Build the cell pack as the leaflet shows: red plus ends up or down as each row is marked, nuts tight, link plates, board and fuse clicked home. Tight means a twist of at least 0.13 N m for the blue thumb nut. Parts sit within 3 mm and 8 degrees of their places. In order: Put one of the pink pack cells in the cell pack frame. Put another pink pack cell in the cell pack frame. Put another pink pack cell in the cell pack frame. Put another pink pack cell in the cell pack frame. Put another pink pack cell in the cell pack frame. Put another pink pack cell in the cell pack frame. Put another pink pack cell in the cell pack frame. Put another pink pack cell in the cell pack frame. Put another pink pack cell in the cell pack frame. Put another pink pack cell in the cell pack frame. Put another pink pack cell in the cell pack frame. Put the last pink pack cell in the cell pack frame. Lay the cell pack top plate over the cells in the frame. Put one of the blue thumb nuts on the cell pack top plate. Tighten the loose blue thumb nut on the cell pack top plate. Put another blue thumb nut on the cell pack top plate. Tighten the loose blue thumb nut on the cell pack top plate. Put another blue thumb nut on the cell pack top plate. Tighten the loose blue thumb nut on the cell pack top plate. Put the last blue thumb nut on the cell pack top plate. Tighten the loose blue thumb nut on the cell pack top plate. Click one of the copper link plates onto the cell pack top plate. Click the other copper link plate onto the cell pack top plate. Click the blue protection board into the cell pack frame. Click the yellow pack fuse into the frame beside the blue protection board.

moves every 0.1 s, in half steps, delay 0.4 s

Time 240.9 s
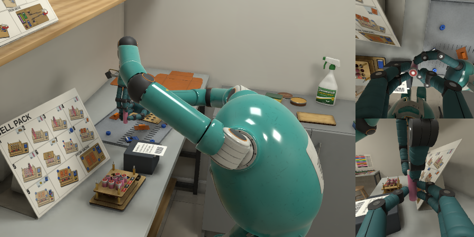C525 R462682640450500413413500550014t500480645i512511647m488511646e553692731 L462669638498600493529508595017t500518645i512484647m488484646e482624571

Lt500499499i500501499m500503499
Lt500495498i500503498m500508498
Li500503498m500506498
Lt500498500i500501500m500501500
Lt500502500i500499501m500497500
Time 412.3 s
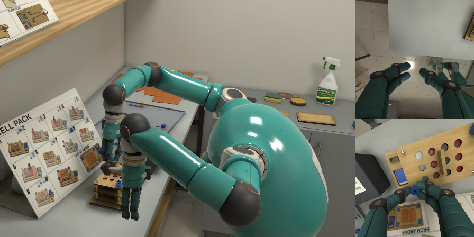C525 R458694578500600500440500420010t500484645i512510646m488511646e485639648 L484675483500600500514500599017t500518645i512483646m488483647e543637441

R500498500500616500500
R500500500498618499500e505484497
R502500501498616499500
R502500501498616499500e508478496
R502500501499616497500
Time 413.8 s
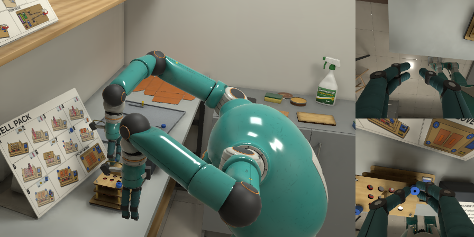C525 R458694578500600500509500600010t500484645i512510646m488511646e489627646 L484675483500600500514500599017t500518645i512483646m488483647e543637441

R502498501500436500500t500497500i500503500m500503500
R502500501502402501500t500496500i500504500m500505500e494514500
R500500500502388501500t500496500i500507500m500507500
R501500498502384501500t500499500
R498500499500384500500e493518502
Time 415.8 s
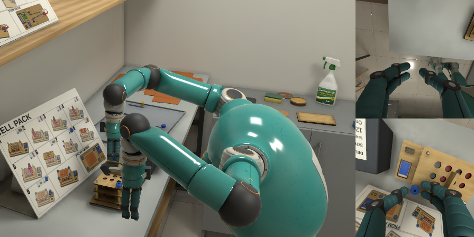C525 R459693578500600500519500402025t500478645i512520646m488520646e484641648 L484675483500600500514500599017t500518645i512483646m488483647e543637441

R500500500502384501500
R500500500502384501500
R500500500502384501500
R500500500502382501500e499508502
R500500500502382501500
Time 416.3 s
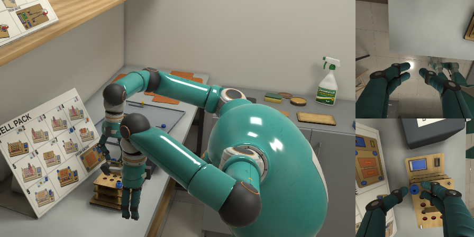C525 R459693578500600500596500472025t500478645i512520646m488520646e484644648 L484675483500600500514500599017t500518645i512483646m488483647e543637441

R500500500502392501500
R500502500500432500500
R500500500
R500500500500496500500
hold
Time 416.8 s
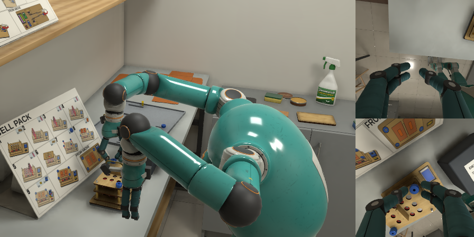C525 R459693578500600500569500572025t500478645i512520646m488520646e483647648 L484675483500600500514500599017t500518645i512483646m488483647e543637441

hold
R500500500500504500500t500503500i500496500m500496500
R500502500500506500500t500504500m500495500
R500502500500506500500i500495500
R500502500500508500500t500504500i500495500m500495500
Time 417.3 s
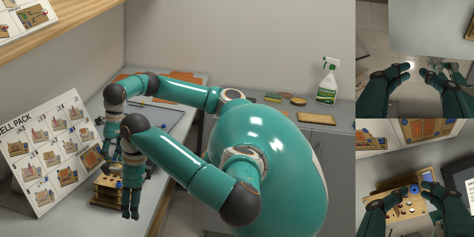C525 R459693578500600500553500585025t500478645i512520646m488520646e483648647 L484675483500600500514500599017t500518645i512483646m488483647e543637441

R500502500500516500500t500504500i500495500m500495500e501492498
R500502500500528500500t500499500i500495500m500495500
R500500500500562500500i500495500m500495500
R500500500498598499500i500501500m500495500
R500500500498612499500t500502499i500499499m500499499e502488501
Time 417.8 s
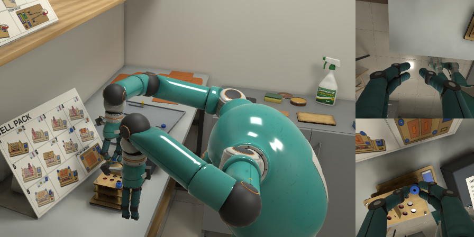C525 R459693578500600500559500581016t500482645i512515646m488515647e483648647 L484675483500600500514500599017t500518645i512483646m488483647e543637441

R500500500498616499500t500507498i500496498m500496498
R500500500498616499500t500512496i500492497m500493496
R500500500498616499500t500512496i500491497m500491496e502490501
R500500500498616499500i500492497
R500500500498616499500e503484499
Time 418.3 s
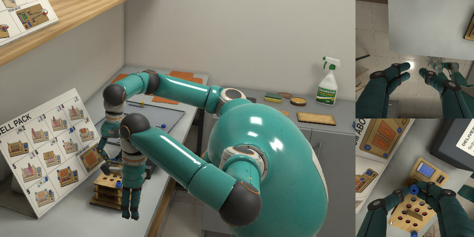C525 R459693578500600500598500519013t500481645i512512646m488511647e483646648 L484675483500600500514500599017t500518645i512483646m488483647e543637441

R502500501498616499500m500493497
R502500501498618499500
R502500501499616497500e503486499
R502500501499616497500
R503500499498616499500
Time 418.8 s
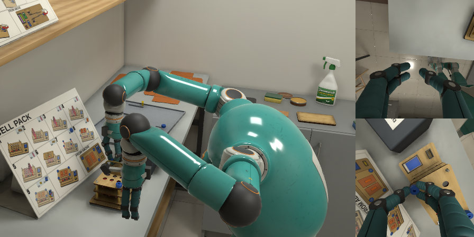C525 R458694578500600500562500422010t500483645i512510646m488510646e484643648 L484675483500600500514500599017t500518645i512483646m488483647e543637441

R503500499498616499500
R502500501498616499500e506482502
R503500499498616499500
R503500499498614499500
R503500499498616499500e504486499
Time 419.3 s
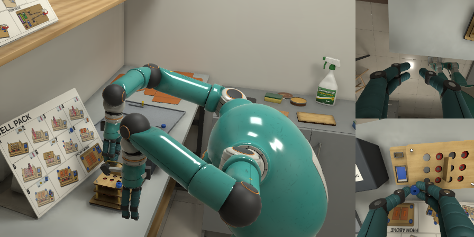C525 R458694578500600500459500409010t500483645i512510646m488510646e485640648 L484675483500600500514500599017t500518645i512483646m488483647e543637441

R503500499498616499500
R503500499498616499500e507478498
R501500498498616499500
R500500500498616499500
R502500501499616497500e506482496
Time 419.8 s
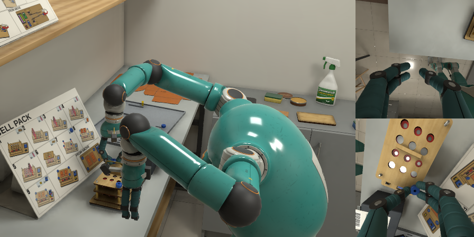C525 R458694578500600500400500493010t500484645i512510646m488511646e486636648 L484675483500600500514500599017t500518645i512483646m488483647e543637441

R503500499499616497500
R502500501500616500500
R502500501500608500500e508478494
R502500501500568500500
R500500500500526500500
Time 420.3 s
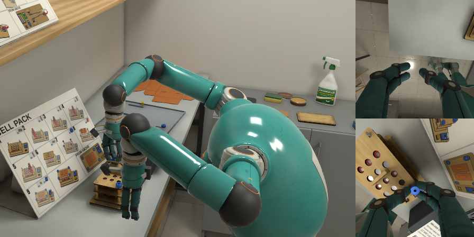C525 R458694578500600500448500585010t500484645i512511646m488511646e487631647 L484675483500600500514500599017t500518645i512483646m488483647e543637441

hold
R502500501i500491496m500493498
Rt500506498i500494498m500496499
R502500501500496500500t500502499i500498499m500499499
R502498501498494499500t500499500i500501500m500501500
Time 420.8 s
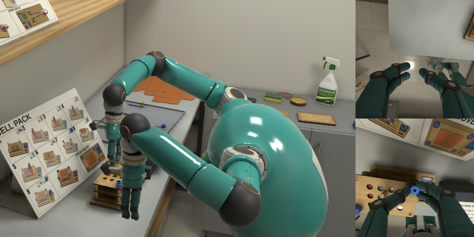C525 R458694578500600500508500600010t500484645i512511646m488510646e489627646 L484675483500600500514500599017t500518645i512483646m488483647e543637441

R503498499500486500500t500498500i500502500m500502500
R501498498500472500500t500497500i500503500m500503500
R501498498500436500500t500496500i500504500m500505500
R500500500500402500500t500497500i500507500m500507500
R499500502502388501500t500499500i500507499m500507500e493518502
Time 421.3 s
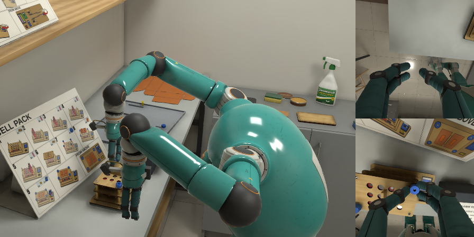C525 R459693578500600500505500600013t500482645i512512646m488511646e489627646 L484675483500600500514500599017t500518645i512483646m488483647e543637441

R500500500502384501500i500505500
R500498500501384503500i500501500e495514503
R500502500500382500500
R498500499502382501500
R498502499502384501500e496516501
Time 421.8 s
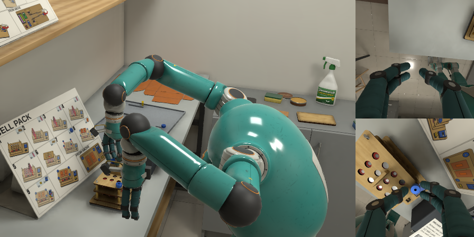C525 R459693578500600500434500575024t500479645i512520646m488519646e487631647 L484675483500600500514500599017t500518645i512483646m488483647e543637441

R500500500502384501500
R502500501502384501500
R500498500500384500500e496514501
R500500500502382501500
R500500500502382501500e496510499
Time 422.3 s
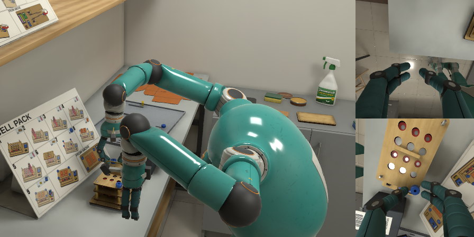C525 R459693578500600500403500476025t500479645i512520646m488520646e486636648 L484675483500600500514500599017t500518645i512483646m488483647e543637441

R500502500502384501500
R498500499502384501500
R500502500502384501500e497512501
R500500500502382501500
R500498500502382501500
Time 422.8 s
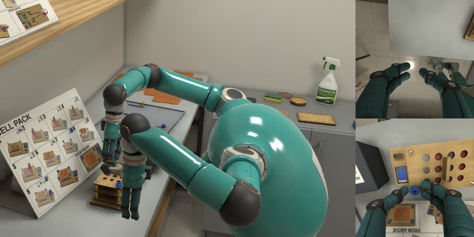C525 R459693578500600500477500403025t500479645i512520646m488520646e485640648 L484675483500600500514500599017t500518645i512483646m488483647e543637441

R500498500502384501500e498510499
R500500500502384501500
R500500500502384501500e499504497
R500502500502384501500
R500500500500384500500
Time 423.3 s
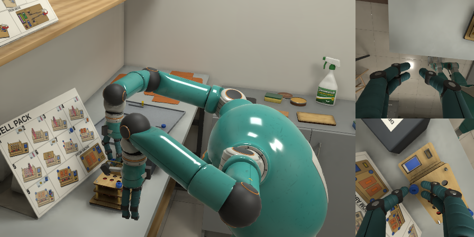C525 R459693578500600500576500435025t500479645i512520646m488520646e484644648 L484675483500600500514500599017t500518645i512483646m488483647e543638441

R500502500502382501500
R500500500502384501500e499504497
R500500500502392501500
R500498500500432500500
R500500500500474500500
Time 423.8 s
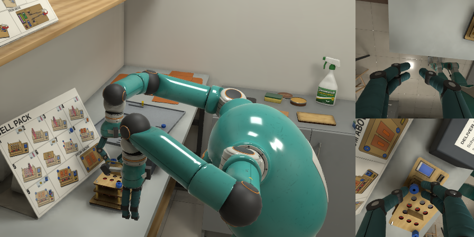C525 R459693578500600500593500537025t500479645i512520646m488520646e483647648 L484675483500600500514500599017t500518645i512483646m488483647e543637441

hold
hold
R500502500500504500500t500503500i500496500m500497500
R500502500500506500500t500504500m500496500
R500502500500506500500t500504500i500495500
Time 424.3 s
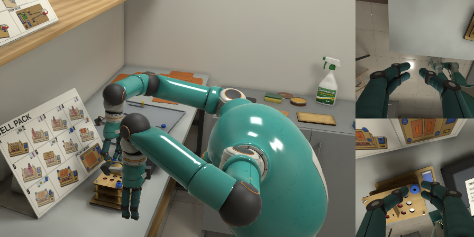C525 R459693578500600500552500585025t500479645i512520646m488520646e483648647 L484675483500600500514500599017t500518645i512483646m488483647e543637441

R500502500500508500500t500504500i500495500m500496500
R500502500500516500500t500499500i500495500m500496500
R500500500500530500500t500499500i500495500
R500500500498564499500i500495500m500496500
R500500500498598499500i500501500m500496501e502486501
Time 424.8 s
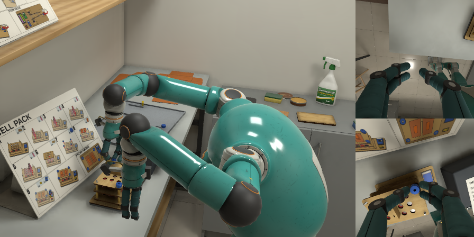C525 R459694578500600500556500583017t500482645i512516646m488517646e483648647 L484675483500600500514500599017t500518645i512483646m488483647e543637441

R500500500498614499500
R500500500498616499500m500496500
R500502500498616499500t500505499i500495499m500497499
R500502500500618500500t500515494i500487495m500489495e501488496
R500500500498618499500t500524488i500480491m500483491
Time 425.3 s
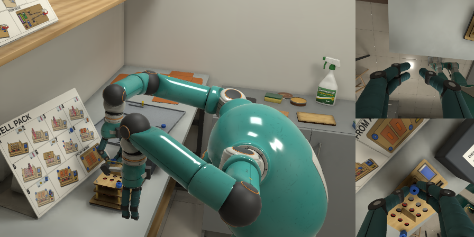C525 R459694578500600500592500539014t500481645i512512647m488512647e483647648 L484675483500600500514500599017t500518645i512483646m488483647e543637441

R500500500498618499500t500526486i500481491m500480490
R500500500498618499500e503486499
R500498500498616499500
R502498501498616499500
R502500501498618499500t500524488e503484499
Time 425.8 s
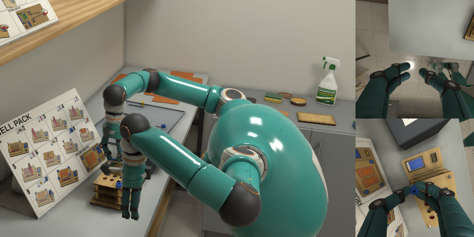C525 R459694578500600500577500436009t500484644i512509645m488509646e484645648 L484675483500600500514500599017t500518645i512483646m488483647e543637441

R503500499499618497500
R503498499498614499500
R503500499498596499500e504486499
R503500499498580499500
R503498499500570500500
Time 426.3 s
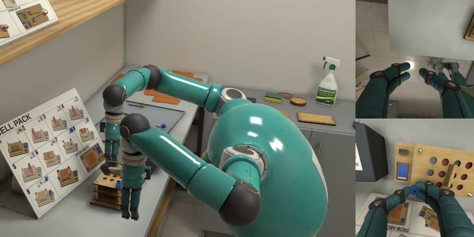C525 R458694578500600500478500402008t500484644i512509645m488509646e484641648 L484675483500600500514500599017t500518645i512483646m488483647e543637441

R503498499501568498500
R503500499499568497500
R503500499498568499500e504488501
R503500499500568500500
R503500499500568500500
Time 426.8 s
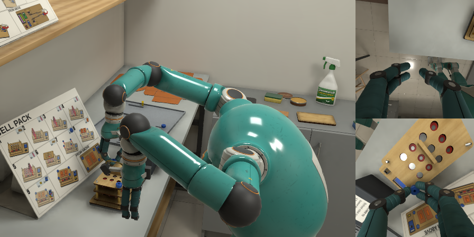C525 R458694578500600500414500449008t500485644i512509646m488510646e485638648 L484675483500600500514500599017t500518645i512483646m488483647e543637441

R503500499498568499500
R503500499498568499500
R503500499500568500500m500479489e505484497
R503500499500568500500
R503500499498568499500
